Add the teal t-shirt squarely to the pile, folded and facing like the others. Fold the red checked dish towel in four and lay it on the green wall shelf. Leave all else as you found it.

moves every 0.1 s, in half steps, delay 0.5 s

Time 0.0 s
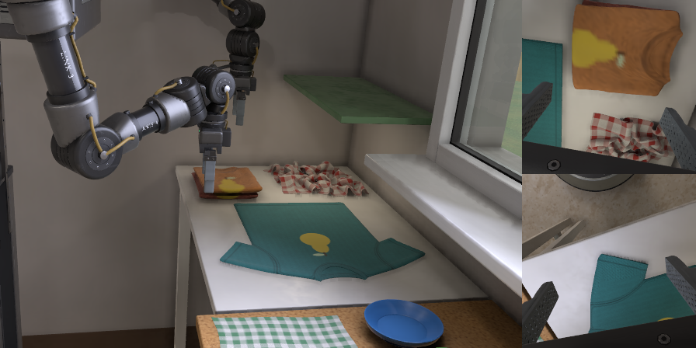C519 R478613568500600500488500599110e426582515 L490604677500600500487500599110e445505704

hold
R502500502500498498500
R511498510501494494500
R529496522500488486500
R549494539501478476500
R565490557502468468500
R575486573505458460500
R582480592506448454500
R579478604506440452500
R572478611506432452500e588458504
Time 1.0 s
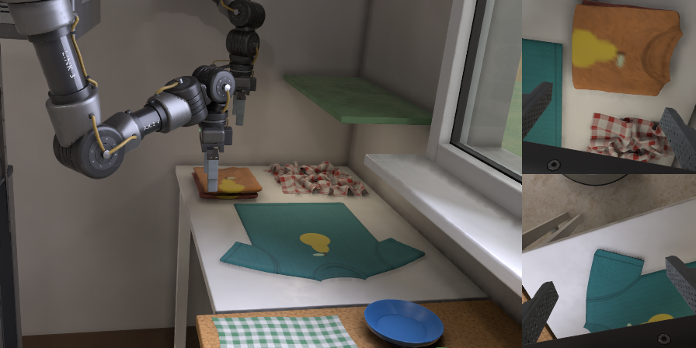C519 R480613570504600500484500599110e428581515 L490604677500600500487500599110e445505704

R558486611504424456500e595450501
R543500599499418464500e599440499
R530516579494414471500e599432497
R522532545489414480500e598424495
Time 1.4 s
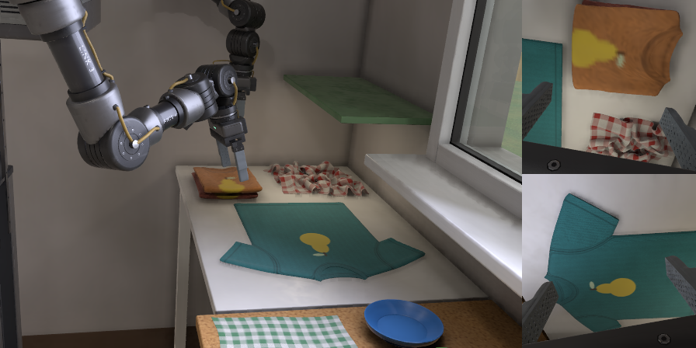C519 R495611584529595507459506591110e440578516 L490604677500600500487500599110e445505704

R522546505481420491500e592418492
R527552461471428502500e588410494
R537548420466440512500e583404495
R548536385461454517500e574402492
